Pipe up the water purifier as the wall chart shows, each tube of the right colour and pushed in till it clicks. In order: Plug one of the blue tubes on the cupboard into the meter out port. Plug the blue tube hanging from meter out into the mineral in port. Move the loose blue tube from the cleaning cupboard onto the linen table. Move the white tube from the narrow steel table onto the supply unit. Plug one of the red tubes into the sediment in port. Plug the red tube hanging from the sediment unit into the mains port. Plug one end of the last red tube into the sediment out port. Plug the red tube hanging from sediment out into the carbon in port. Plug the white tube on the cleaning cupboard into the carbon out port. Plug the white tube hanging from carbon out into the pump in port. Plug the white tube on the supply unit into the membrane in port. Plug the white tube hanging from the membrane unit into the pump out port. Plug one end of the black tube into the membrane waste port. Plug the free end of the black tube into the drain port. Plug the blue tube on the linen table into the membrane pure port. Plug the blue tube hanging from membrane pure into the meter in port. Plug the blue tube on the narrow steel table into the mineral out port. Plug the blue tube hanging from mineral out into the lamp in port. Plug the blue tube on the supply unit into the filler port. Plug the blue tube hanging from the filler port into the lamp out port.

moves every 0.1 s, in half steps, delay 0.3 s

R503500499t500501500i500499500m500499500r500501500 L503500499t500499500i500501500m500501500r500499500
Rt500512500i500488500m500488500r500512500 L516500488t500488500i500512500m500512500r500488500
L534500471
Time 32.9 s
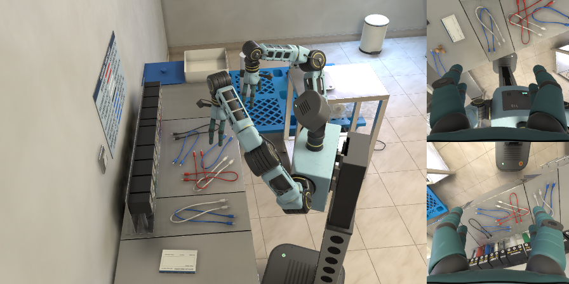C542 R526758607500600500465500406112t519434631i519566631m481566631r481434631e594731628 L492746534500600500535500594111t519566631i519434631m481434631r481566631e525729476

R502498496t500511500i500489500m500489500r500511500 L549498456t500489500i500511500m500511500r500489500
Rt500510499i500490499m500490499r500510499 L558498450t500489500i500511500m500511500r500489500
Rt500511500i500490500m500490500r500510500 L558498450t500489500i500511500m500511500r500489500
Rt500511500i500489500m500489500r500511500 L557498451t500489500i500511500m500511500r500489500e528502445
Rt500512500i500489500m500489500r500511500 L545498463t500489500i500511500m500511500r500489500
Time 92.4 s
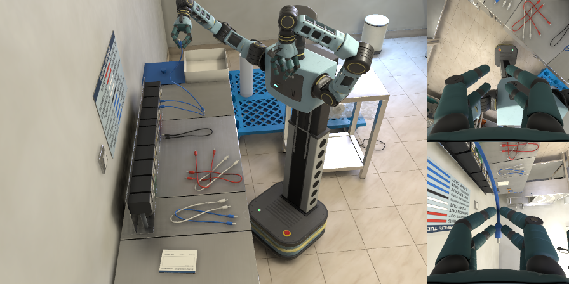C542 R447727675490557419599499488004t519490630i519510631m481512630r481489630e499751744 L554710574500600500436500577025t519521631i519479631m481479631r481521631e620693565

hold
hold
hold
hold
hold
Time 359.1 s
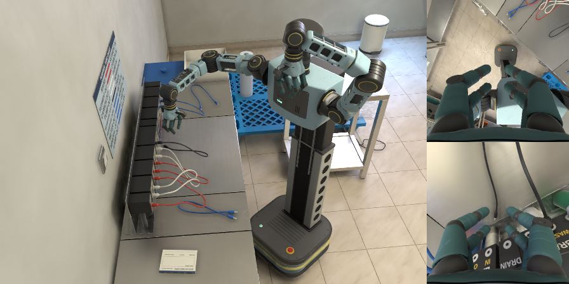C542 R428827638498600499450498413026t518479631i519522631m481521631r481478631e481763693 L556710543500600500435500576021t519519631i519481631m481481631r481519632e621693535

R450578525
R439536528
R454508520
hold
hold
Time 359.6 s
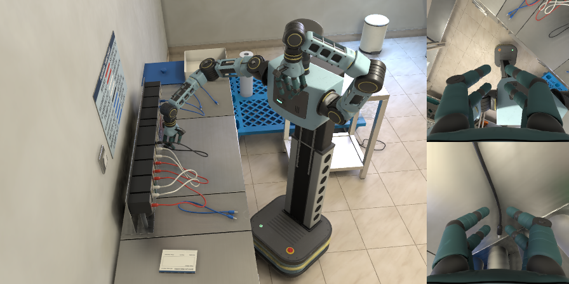C542 R423855641498600500445499417026t518479631i519522631m481521631r481478631e479772686 L555710542500600500435500576021t519519631i519481631m481481631r481519632e622693535

hold
hold
R499512497500510509500
R498526495498520517500
R501536494498518515500
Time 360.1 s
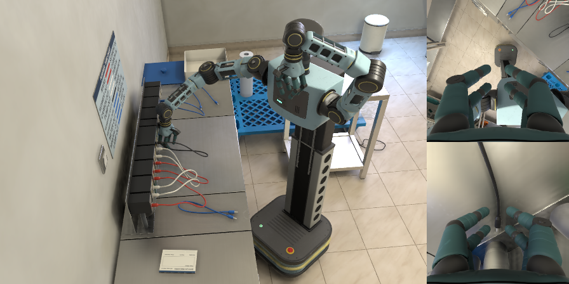C542 R417857644497600500445498416026t518479631i519521631m481521631r481478631e479773683 L555710542500600500435500576021t519519631i519481631m481481631r481519632e622693535

R502536496
R504526497
hold
hold
Rt501499501
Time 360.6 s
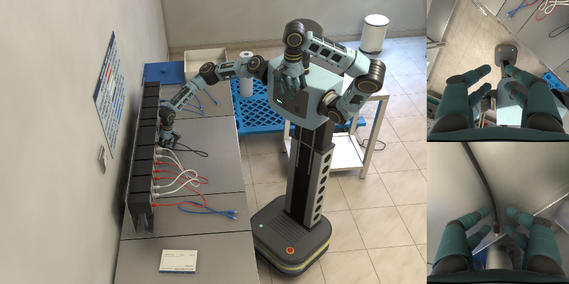C542 R417862643490599500438493422026t518479631i519522631m481521631r481478631e479775683 L555710542500600500435500576021t519519631i519481631m481481631r481519632e621693535

hold
Rt500498501i500494500m500493501r500508500
Rt500503501m500490498r500511498
R503506499t500508501m500489498r500511498
Rm500489497r500511497
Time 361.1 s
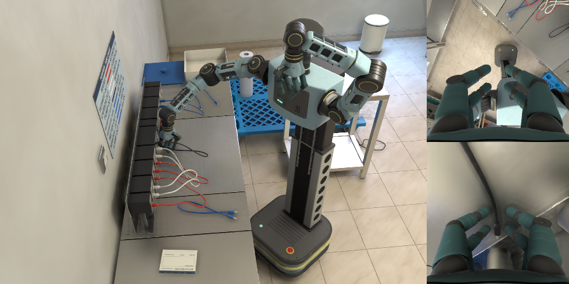C542 R417863643490599500438494422025t518480630i519522631m481521631r481478631e479776683 L555710542500600500435500576021t519519631i519481631m481481631r481519632e621693535

Rm500490497r500511497
Rm500489496r500511496
Rt500501501m500489496
hold
Rt500500501
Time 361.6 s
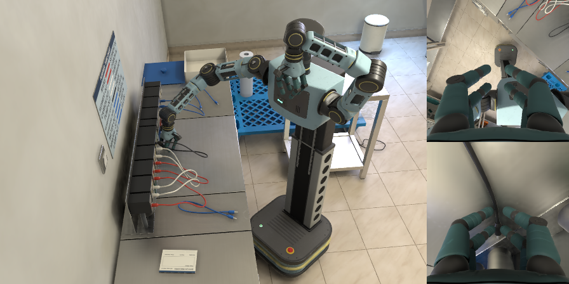C542 R417863643490599500438494422013t518486631i519516631m481511630r481488630e479776683 L556710542500600500435500576021t519519631i519481631m481481631r481519632e621693535

hold
Rt500499501m500490496
hold
hold
Rt500506500i500496500m500503501r500497501
hold
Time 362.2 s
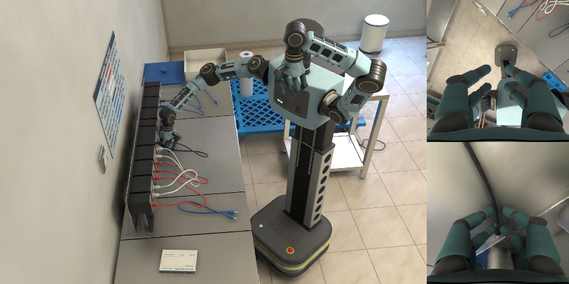C542 R417863643490599500438494422013t518487631i519516631m481511630r481489630e479776683 L556710542500600500435500576021t519519631i519481631m481481631r481519632e621693535

Ri500496500
Rt500506499i500496500
Rt500505500i500496500
Rt500506500i500495500
Ri500495500
Rt500504498i500496498m500497499r500503499
